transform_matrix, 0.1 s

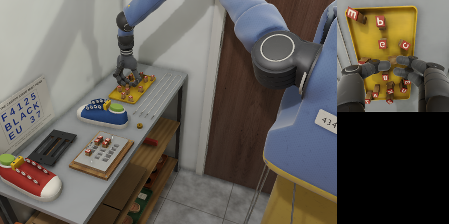R -79 -991 844, 1 0 -100, 17 -98 1, 8, tips 0 -17 158, 15 17 160, -15 12 158. Base. Camera 856 -39 1670, -64 -47 -60, -61 80 2
matrix: 0.985 0.174 0.008 -0.079 0.174 -0.985 -0.005 -0.991 0.007 0.006 -1.000 0.844; gripper: 0.008; thumb: 0.000 -0.017 0.158; index: 0.015 0.017 0.160; middle: -0.015 0.012 0.158
base: 0.000 0.000 0.000

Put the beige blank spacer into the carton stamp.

matrix: 0.984 0.178 0.008 -0.079 0.178 -0.984 -0.004 -0.991 0.007 0.006 -1.000 0.868; gripper: 0.000; thumb: 0.000 -0.013 0.156; index: 0.015 0.012 0.158
